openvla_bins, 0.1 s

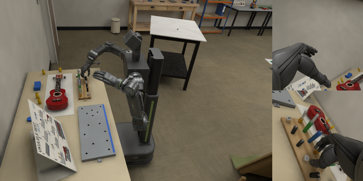R -441 -127 1694, -9 81 58, -69 37 -62, 32, tips 13 17 105, 20 62 106, 5 61 105, -8 34 56, -18 33 50. L -199 -72 1117, -69 6 72, 59 62 52, 81, tips 13 10 103, 18 -89 104, 3 -90 105, -11 -90 102, -24 -88 86. Base. Camera 1844, 9 -81 -58

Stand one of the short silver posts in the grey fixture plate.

128 131 130 128 128 128 101 128 128 128 128 128 128 128 128 128 128 128 128 128 128 128 128 128 128 128 128 128 255 128 128 128 128 128 128 128 128 128 128 128 128 128 128 128 128 128 128
